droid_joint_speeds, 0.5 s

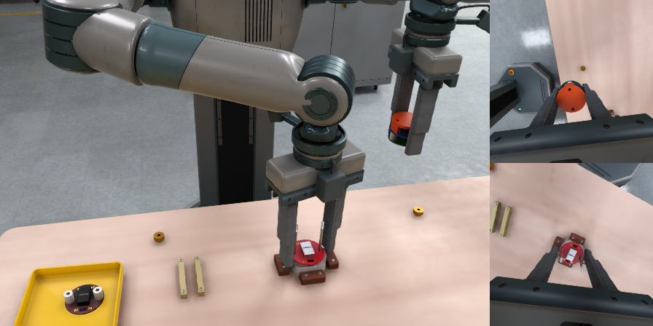R joints 94 4 -98 75 -85 84 49, 646 66 33, 0 0 -100, -37 93 0, 62. L joints 100 52 -87 122 -79 96 -13, 501 252 134, -1 0 -100, 99 10 -1, 52. Torso joints 592. Camera 1161 -69 532, -83 7 -55, 8 100 0

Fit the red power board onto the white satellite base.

[0.13, 0.01, 0.08, 0.00, 0.10, 0.12, -0.01, 0.52, 0.00, 0.00, 0.00, 0.00, 0.00, 0.00, 0.00, 0.67, 0.000]
